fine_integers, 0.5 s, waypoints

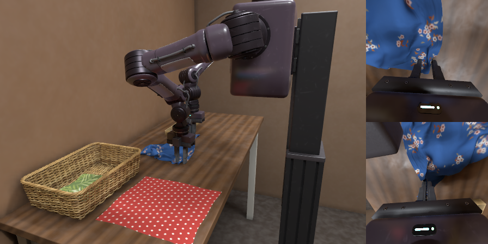R 373 -187 62, 0 0 -100, 100 1 0, 2. L 356 -10 13, 2 0 -100, -99 10 -2, 26. Base. Camera -73 930 489, 39 -88 -29, -92 -40 -3
37330,-18658,6157,-22146,-22258,-4,181,35631,-956,1279,-21007,23203,-224,2622,0,0,0

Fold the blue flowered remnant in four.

37350,-18665,6155,-22144,-22262,-3,286,36333,-973,1154,-21013,23209,-130,1093,1,10,1
